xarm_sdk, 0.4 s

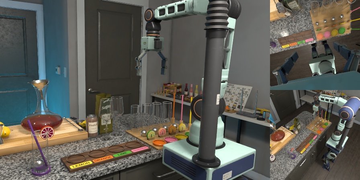R 353 28 1293, 0 0 -100, 0 -100 0, 138. Base. Camera -520 728 1397, 81 -56 -16, -57 -82 2
arm.set_servo_cartesian([352.6, 28.0, 1292.8, -180.0, 0.0, 0.0])
arm.set_gripper_position(850)
base.move(0.0, 0.0, 0.0)

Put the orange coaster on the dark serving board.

arm.set_servo_cartesian([343.4, 0.0, 1256.9, -180.1, 0.0, -9.4])
arm.set_gripper_position(603)
base.move(0.4, 0.0, 0.0)
